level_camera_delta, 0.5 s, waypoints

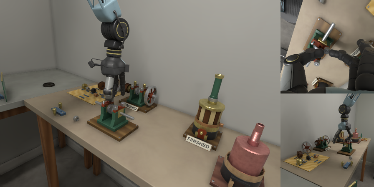R -99 277 635, -1 100 -5, 9 5 99, 12, tips 0 -21 158, 30 96 176, 0 14 160, -30 97 176. Base. Camera 1253, 3 36 93, 100 -9 0

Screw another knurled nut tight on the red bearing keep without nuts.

R502500499501620499488t500504498i500499500m500493497r500497500 B500500500
